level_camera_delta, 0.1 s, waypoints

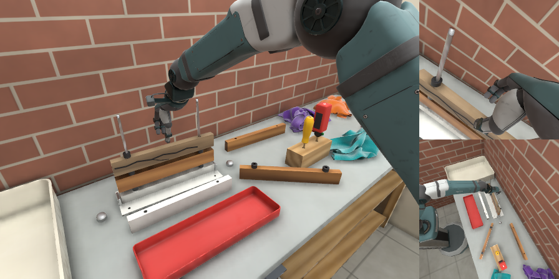R -151 323 632, -11 99 -4, -49 -2 87, 46, tips 15 17 125, 24 77 125, 6 77 125. Base. Camera 527, -1 48 88, 100 3 0

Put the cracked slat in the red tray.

R500503500500500500501t500500500i500500500m500500499 B500500500
